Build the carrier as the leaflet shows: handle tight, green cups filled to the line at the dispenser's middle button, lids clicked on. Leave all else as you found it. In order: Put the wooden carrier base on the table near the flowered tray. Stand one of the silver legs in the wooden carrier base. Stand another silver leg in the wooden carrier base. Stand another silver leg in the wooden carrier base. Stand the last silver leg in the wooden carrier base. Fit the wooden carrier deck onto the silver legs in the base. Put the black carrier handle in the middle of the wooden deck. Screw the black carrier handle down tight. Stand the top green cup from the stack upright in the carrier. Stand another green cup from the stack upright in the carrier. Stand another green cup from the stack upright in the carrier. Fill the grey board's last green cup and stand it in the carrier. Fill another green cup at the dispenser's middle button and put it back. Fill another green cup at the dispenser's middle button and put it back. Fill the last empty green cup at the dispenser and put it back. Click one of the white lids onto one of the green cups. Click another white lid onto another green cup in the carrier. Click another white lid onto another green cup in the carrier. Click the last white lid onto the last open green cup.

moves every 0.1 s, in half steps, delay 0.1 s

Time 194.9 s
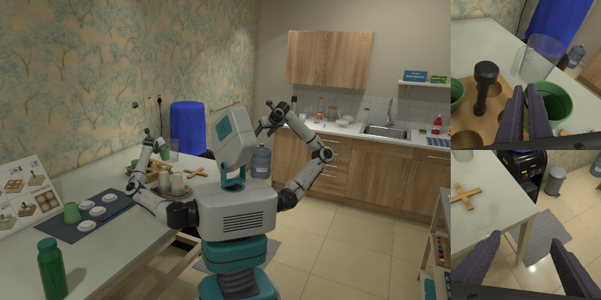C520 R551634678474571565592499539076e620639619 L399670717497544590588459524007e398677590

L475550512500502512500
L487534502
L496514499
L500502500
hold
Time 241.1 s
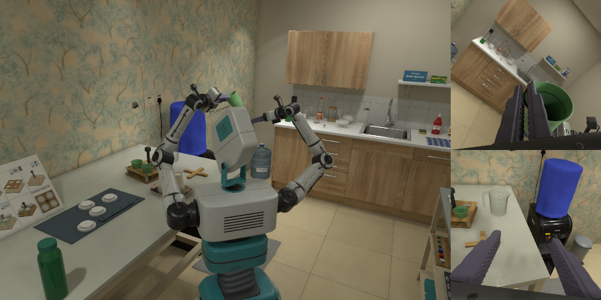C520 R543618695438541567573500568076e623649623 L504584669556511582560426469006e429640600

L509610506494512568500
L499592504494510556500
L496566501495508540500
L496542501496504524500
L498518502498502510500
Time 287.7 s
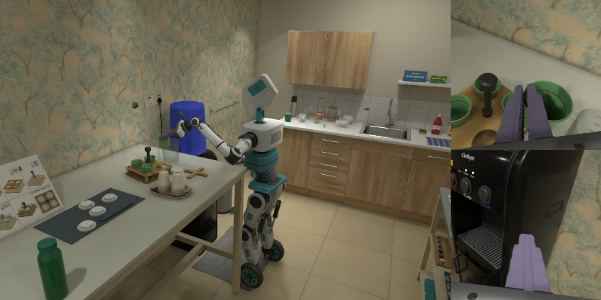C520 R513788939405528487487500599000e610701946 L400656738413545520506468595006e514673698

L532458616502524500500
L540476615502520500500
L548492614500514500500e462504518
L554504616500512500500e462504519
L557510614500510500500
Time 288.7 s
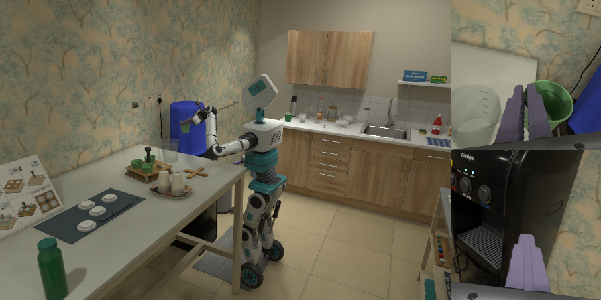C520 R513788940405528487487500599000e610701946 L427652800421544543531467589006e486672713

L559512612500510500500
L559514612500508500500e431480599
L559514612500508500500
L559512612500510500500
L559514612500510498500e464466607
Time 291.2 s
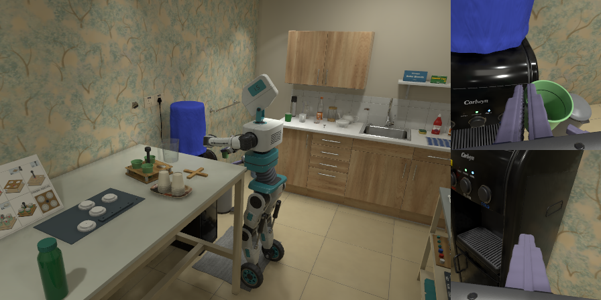C520 R513788940405528487487500599000e610701946 L496741899441544568560468573006e472689816

R497500495 L502624498500496498500
R487500473 L488622488500492500500
R473500446 L477620480500488500500
R463500426 L467618472498484500500
R457500415 L457614466498482500500
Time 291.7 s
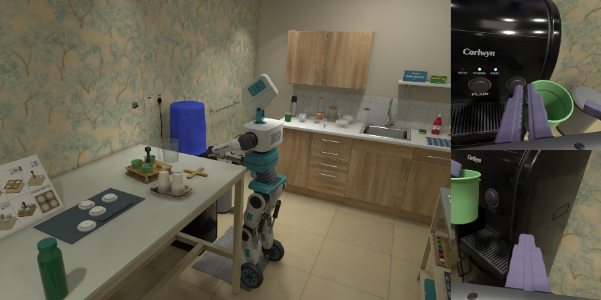C520 R509788932405528487487500599000e609702945 L494774897436544563555467577006e481709816

R453500410 L454612463500480498500
R453500412 L450610460500480498500e531554483
R455500413 L450608464500480500500e538554482
R455500411 L447604468498482500500e543560475
R455500413 L437592476498484498500e542548481
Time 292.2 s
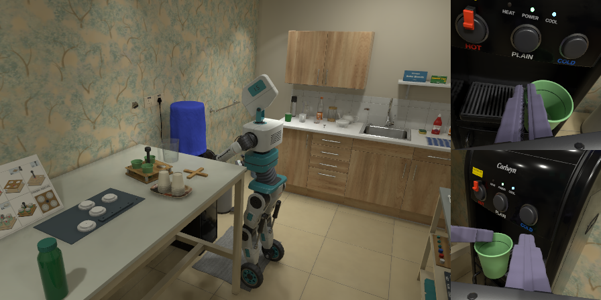C520 R496788908405528487487500599000e603711942 L480804888425544550539467586006e490726811

R454500416 L427578489500488498500
R452500430 L422558506500494498500
R451500446e453524477 L421540518498498498500
R454500463e455516482 L424526525498498498500
R459500478 L433520524
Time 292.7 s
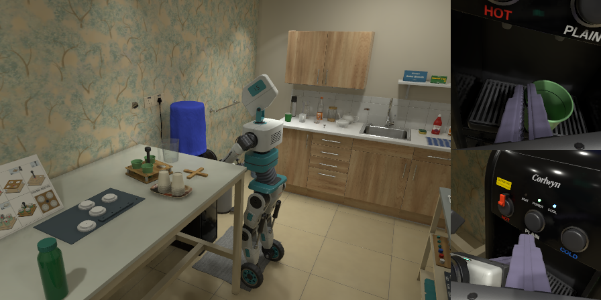C520 R483788889405527487487500599000e592720936 L460821888422544544532468589006e501734810

R475500489 L459510515
hold
hold
R500498500
R498498502
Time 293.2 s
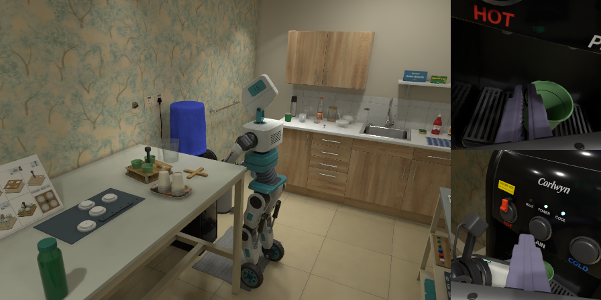C520 R479788887405528487487499599000e587722934 L453823891422545544532467589006e505735814

R482500507498500500500
R469500515498502502500
R469498515
R479500513500500500500
R486500508
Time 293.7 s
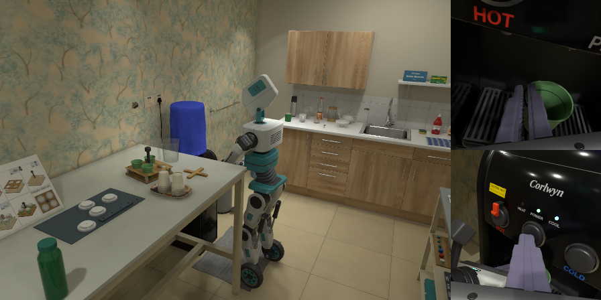C520 R474788889405527487487500599000e584722933 L453823891422545544531467589006e505735814

hold
hold
hold
hold
hold
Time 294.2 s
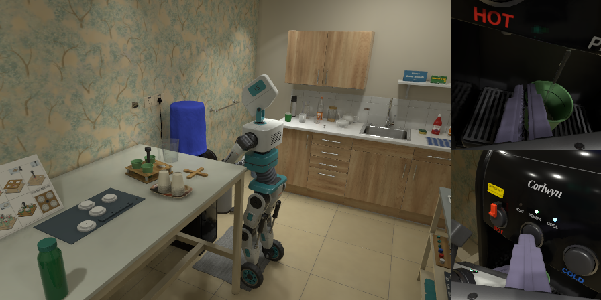C520 R473788890405527487487501599000e584722933 L453823891422544544532467589006e505735814

hold
hold
hold
hold
hold
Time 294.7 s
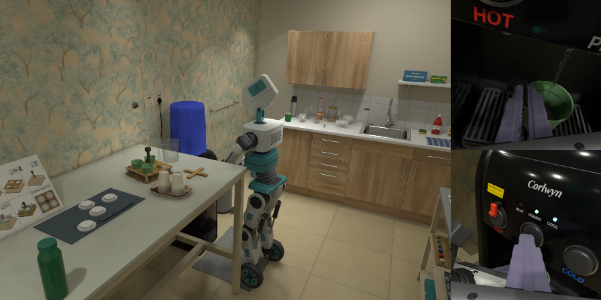C520 R473788890405527487487501599000e584722933 L453823891422545544532467589006e505735814

hold
hold
hold
hold
hold
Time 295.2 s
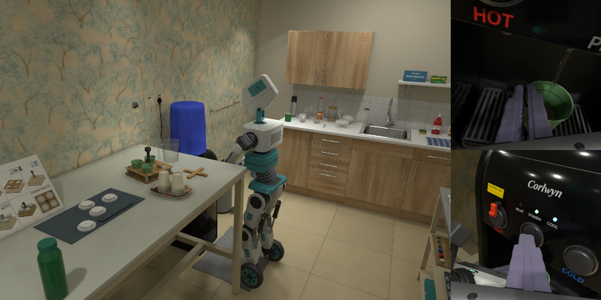C520 R473788890405527487487501599000e584722933 L453823891422545544532467589006e505735814

hold
hold
hold
hold
hold
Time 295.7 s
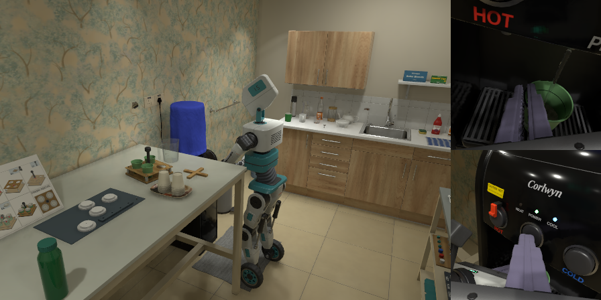C520 R473788890405527487487501599000e584722933 L453823891422545544532467589006e505735814

hold
hold
hold
hold
hold
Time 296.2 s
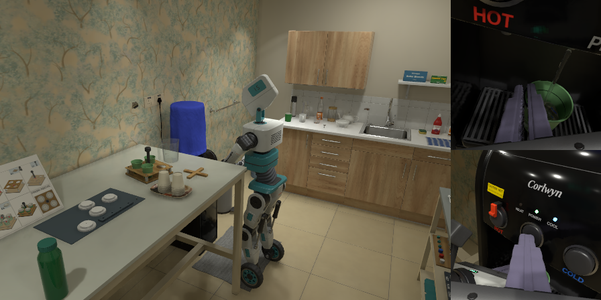C520 R473788890405527487487501599000e584722933 L453823891422545544532467589006e505735814

hold
hold
hold
hold
hold
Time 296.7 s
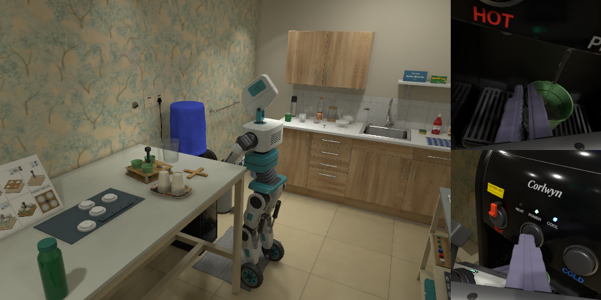C520 R473788890405527487487501599000e584722933 L453823891422545544532467589007e505735814

hold
hold
hold
hold
hold
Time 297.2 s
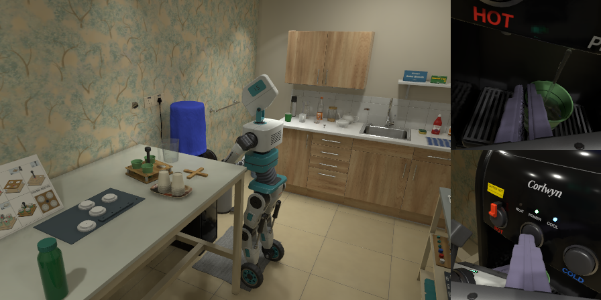C520 R473788890405527487487501599000e584722933 L453823891422545544532467589007e505735814

hold
hold
hold
hold
hold
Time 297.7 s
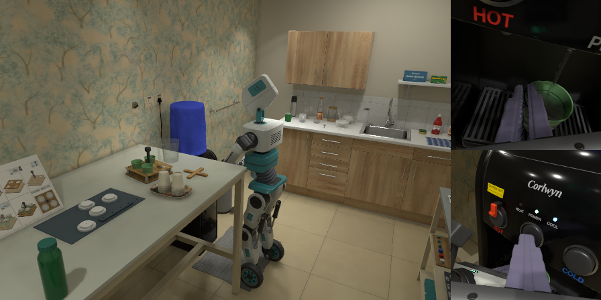C520 R473788890405527487487501599000e584722933 L453823891422545544532467589007e505735814

hold
hold
hold
hold
hold
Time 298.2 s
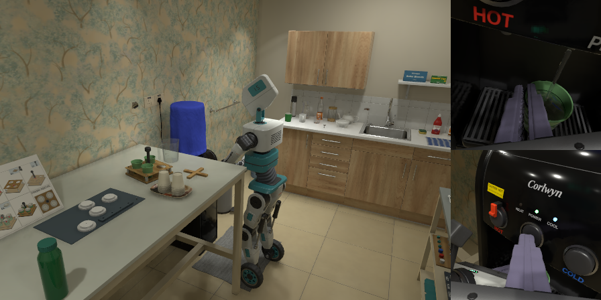C520 R473788890405527487487501599000e584722933 L453823891422545544532468589007e505735814

hold
hold
hold
hold
hold
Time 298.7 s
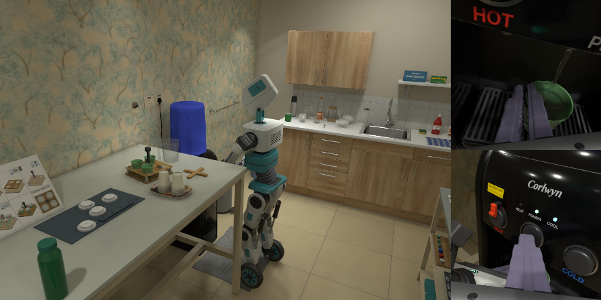C520 R473788890405527487487501599000e584722933 L453823891422545544532468589007e505735814

R498500502
R504500499
R513500494
R524500490
R531500487
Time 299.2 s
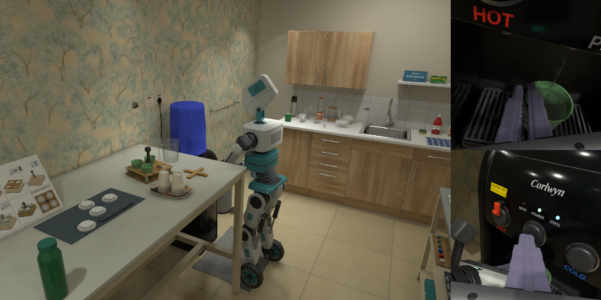C520 R475788889405527487487500599000e585722933 L453823891422545544531468589007e505735814

R522500490
R509500496
hold
hold
hold
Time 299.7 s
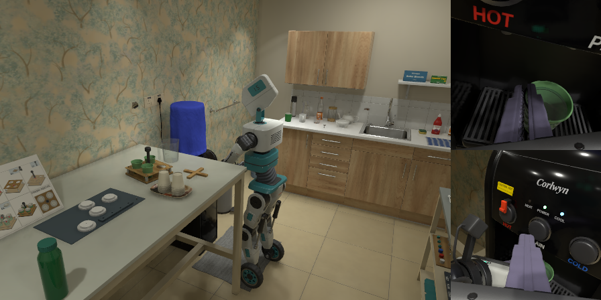C520 R479788887405527488487500599000e588722933 L453823891422545544531468589007e505735814

hold
hold
R500502498
hold
hold
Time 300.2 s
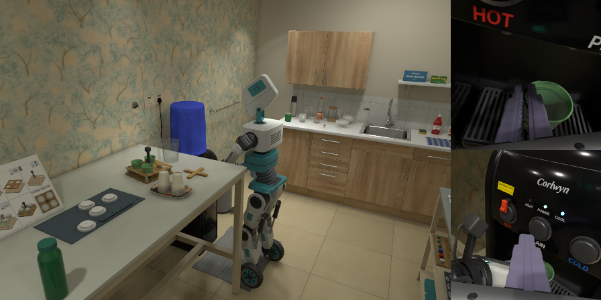C520 R479788887405527488487500599000e588722933 L453823891422545544531468589007e505735814

hold
R530498512e518486513 L513496494e492504488
R560498529500500498500 L526492491
R564498560 L539490487
R556502583 L548486484
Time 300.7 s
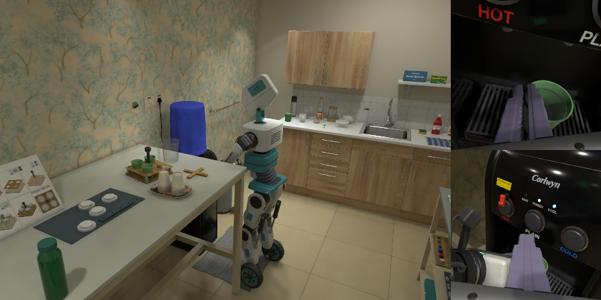C520 R487788891405528488487500599000e592720936 L456822889422545544531468589007e504735811

R552500597 L560484481
R551500599e540456526 L571480476
R552500597 L577466481
R552500597 L574450493502504500500
R552500597 L559430511500506502500
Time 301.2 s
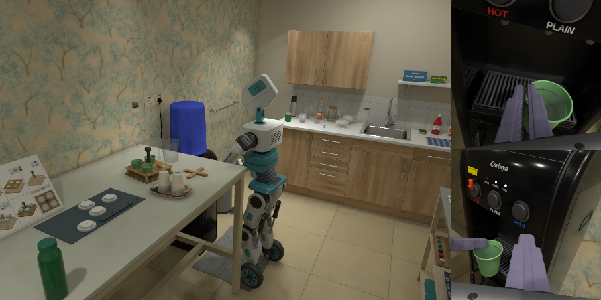C520 R502788917405528487487500599000e605709943 L475815884423545544532467589007e499735806

R550500596 L546416527500508502500e469472513
R543500585 L536410535500510500500e468464519
R536500568 L534408537502510500500e472464519
R519500538 L534406539502510502500
L534406539500510502500
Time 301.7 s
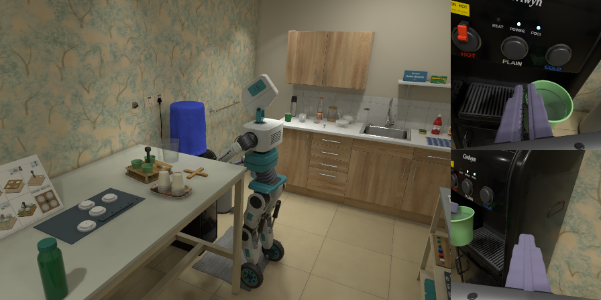C520 R514788939405528487487501599000e611702945 L487792891427545551540468586007e491728809

L530406536500510500500
L525404531502510500500
L519402528502510500500
L513400527502508500500e476452520
L506398521502508500500
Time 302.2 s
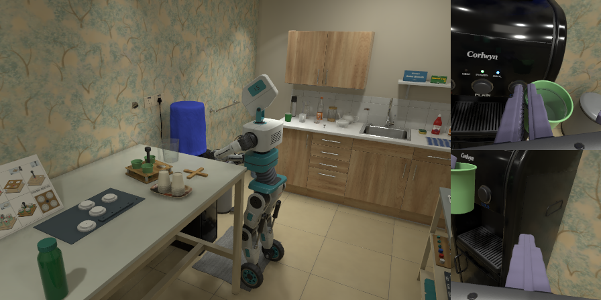C520 R514788939405528487487500599000e612702945 L494766900432545558548468582007e485718814

L501398518500508502500
L491398515500506502500
L488398512502506500500
L482400507502506500500
L479400504502506500500
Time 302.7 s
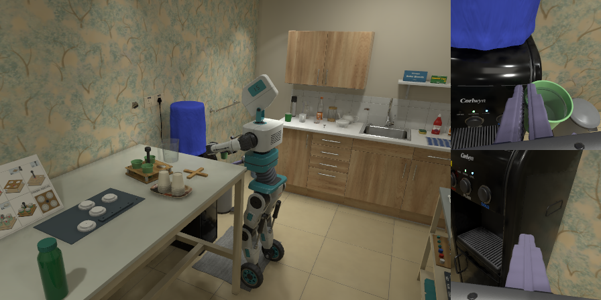C520 R514788940405528487487500599000e612702945 L493738904436545562554468578007e478704816

L477398506
L475398506500504500500
L477400504500506500500
L477400504502506500500
L477398504502504500500
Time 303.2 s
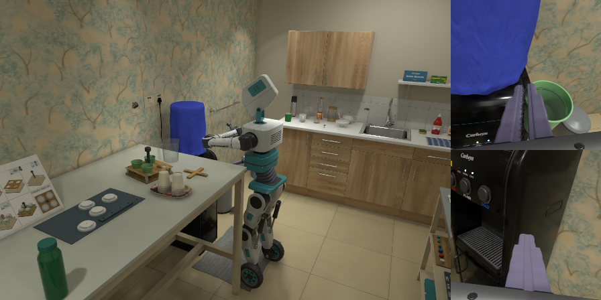C520 R514788940405528487487500599000e612702945 L487711905440546565557468575007e471690813

L475398502502504502500
L472400497502504502500
L471402491500504500500
L467406478
L464412465502498500500
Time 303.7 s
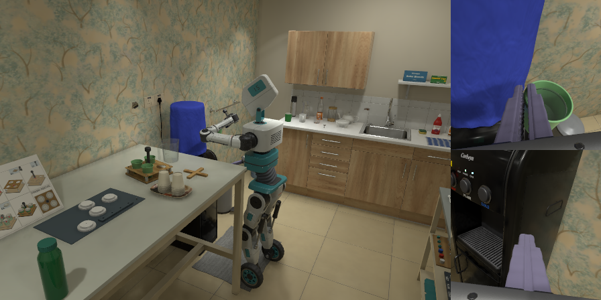C520 R514788939405528487487500599000e612702945 L479684904442546568561468573007e467676809

L459422448502496500500
L457434433500494500500
L457448421500490500500
L460462419500488500500
L475480449
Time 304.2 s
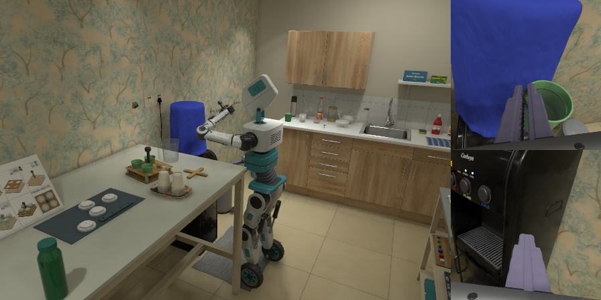C520 R514788939405528487487500599000e612702945 L468665887439545565557468576007e462667796

L491494482
hold
hold
hold
hold
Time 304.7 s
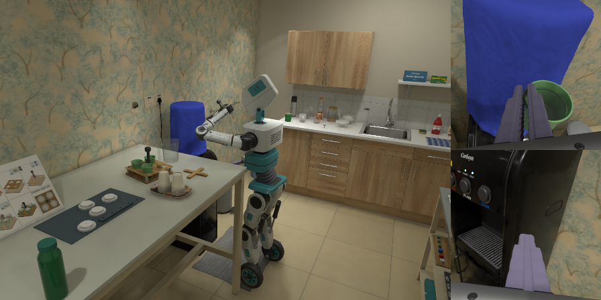C520 R514788939405528487487500599000e612702945 L466664882437545563555468577007e461666791

hold
R502500500
hold
hold
R500500500502500500500 L481492460502494500500e494478454
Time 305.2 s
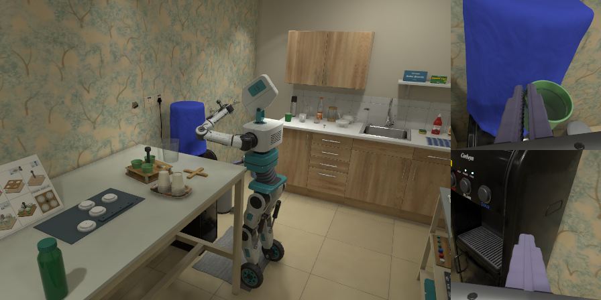C520 R514788940405528487487500599000e612702945 L466664882437545563555468577007e461666791

L462484420502488500500e491468415
L457478401500488500500e494468397
L457480403498488500500e501478405
L458478405500486500500
L460478405500486500500
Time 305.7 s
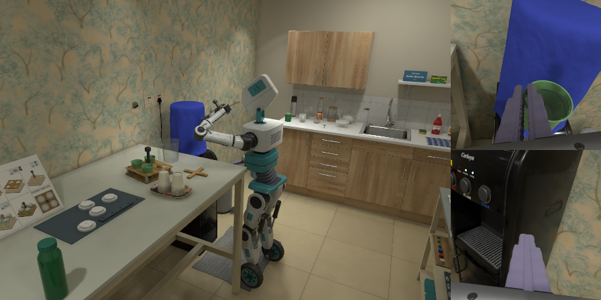C520 R514788940405528488487500599000e612702945 L456660861431545557547468582007e460660771

L459480403500486500500
L459480403500486500500
L458480405500486500500
L458478405500486500500
L459478403500486500500
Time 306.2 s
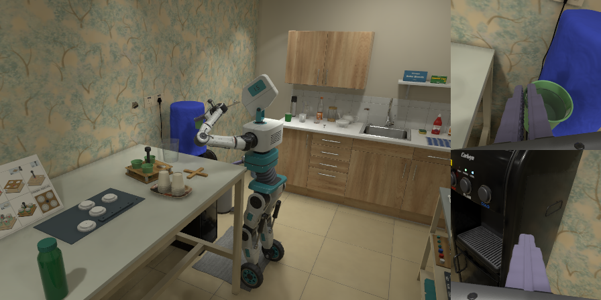C520 R514788940405528488487500599000e612702945 L445654835425545548537468587007e463662748

L459480403500486500500
L461480403500486500500
L460480405498488500500
L458478405500488500500
L459478403500486500500
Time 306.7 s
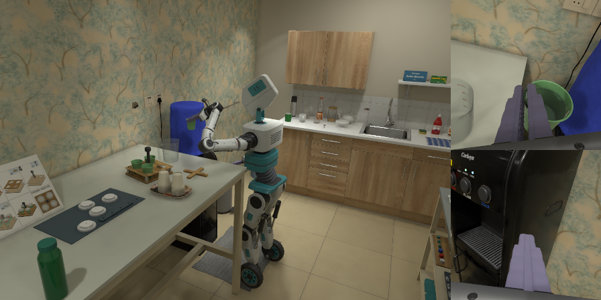C520 R514788940405528488487500599000e612702945 L433649808420546539526469591007e473666729

L461478403500486500500
L461478403500486500500
L461480403500486500500
L461480403500486500500
L461478403500486502500
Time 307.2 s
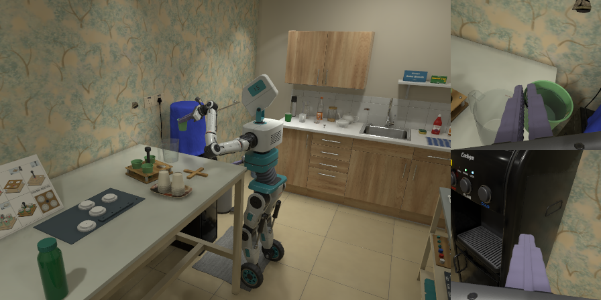C520 R514788940405528488487500599000e612702945 L422643782416546528515469594007e483670716

L461478403500486502500
L461480403500486500500
L460480405500488500500
L461480403500486502500
L461478403500486502500
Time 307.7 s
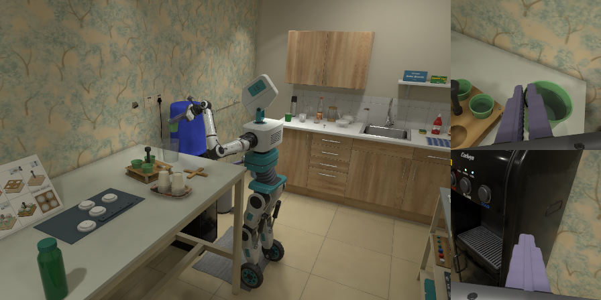C520 R514788940405528488487500599000e612702945 L411638755413546518503469595007e489671711

L461480403500486500500
L463484404500484500500
L465494402500480502500
L468504399500476502500
L474522398500472500500
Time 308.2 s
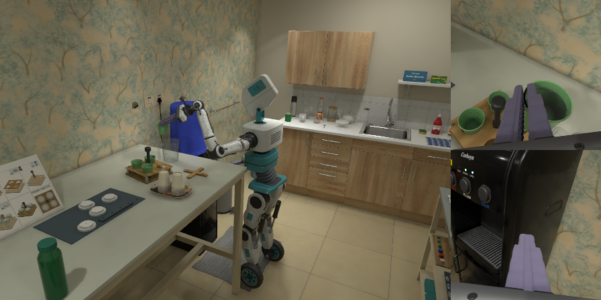C520 R514788940405528488487500599000e612702945 L401634728411546504489469594007e489671711

L479536401498468500500
L487552406498464502500e547512468
L495564416498464502500e551516467
L502574423500462500500
L507578430500462498500
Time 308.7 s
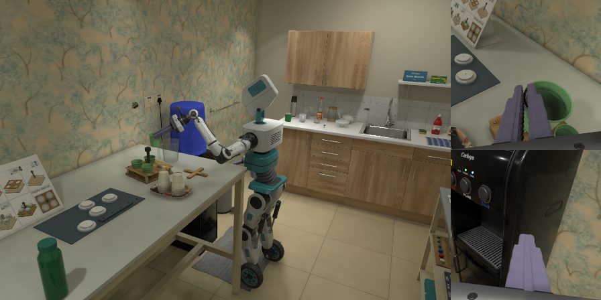C520 R514788939405528488487500599000e612702945 L396648702414546476460470587007e499674704

L509578441498464498500
L509570449500468500500
L508556459500474500500
L506540469500482498500
L503520484500490500500
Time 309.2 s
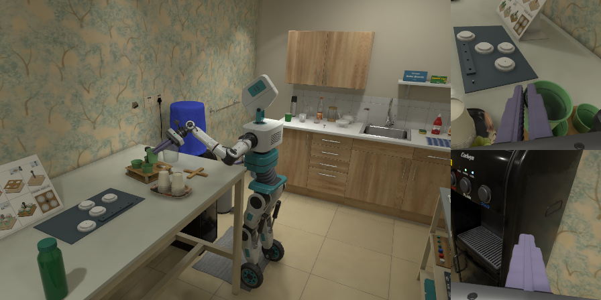C520 R514788940405528488487500599000e612702945 L398667688426546451436471571007e509674700

L503506494500496500500
L502500500
hold
hold
hold
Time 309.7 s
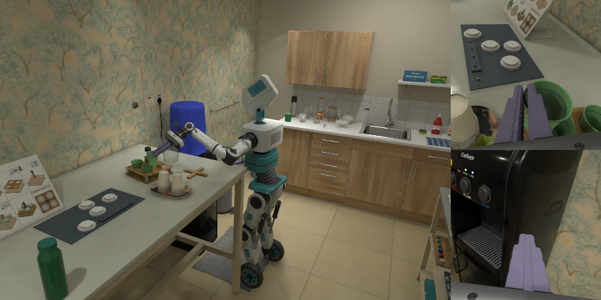C520 R514788940405528488487500599000e612702945 L398668686427546449433472569007e509674700

hold
hold
L498494502499500496500
L498490502496500489500
L497492504493500482500
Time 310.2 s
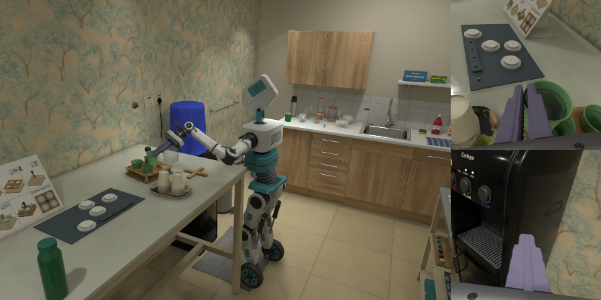C520 R514788939405528488487500599000e612702945 L398668686429548449433474569007e508674700

L500494502487500479500
L500496502486500479500
L500498502486500479500
L498498500487500479500
L498498502487500479500
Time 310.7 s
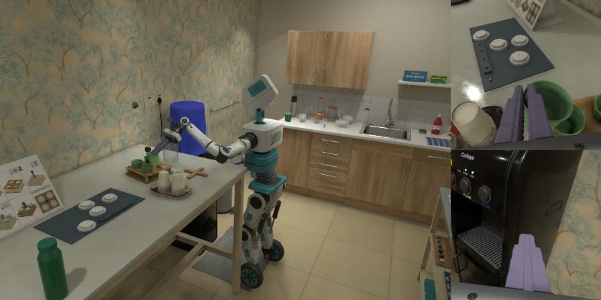C520 R514788940405528488487500599000e612702945 L398667687439555443430496571007e498673705

L498502502489500484500
L497504504490500486500
R500500500 L498504502494500489500
L498504502494500491500
L498502500493500493500
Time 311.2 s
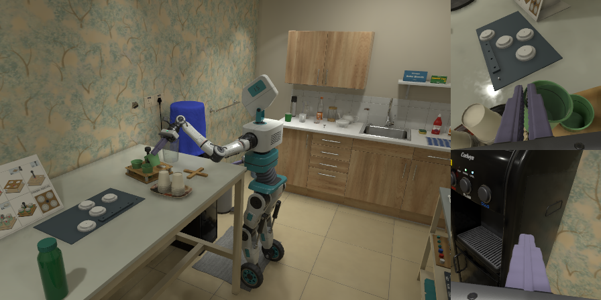C520 R514788940405528488487500599000e612702945 L397668687447558438431512571007e490674710

L500502502495500493500
L500502502497500493500
L500500502497498493500
L498498502497500495500
L498498502496500497500
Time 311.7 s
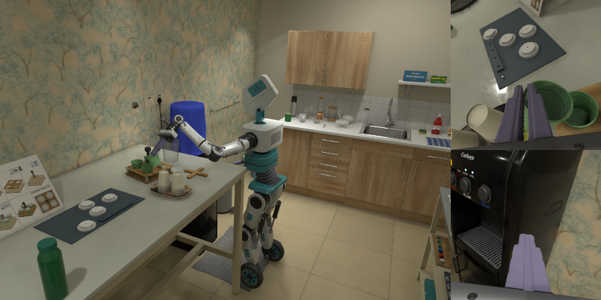C520 R514788940405528488487500599000e612702945 L397668688451559436432520570007e487674712

hold
hold
hold
hold
hold
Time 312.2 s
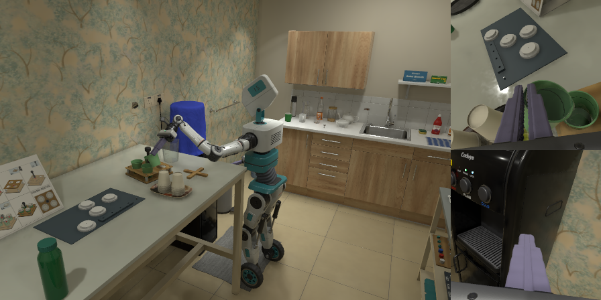C520 R514788940405528488487500599000e612702945 L396668688452558435432522570007e486674713

hold
hold
hold
hold
hold
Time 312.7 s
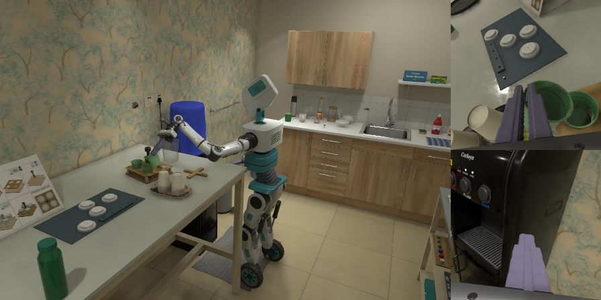C520 R514788940405528488487500599000e612702945 L396668688452559435432522570007e486674713

hold
hold
hold
hold
hold
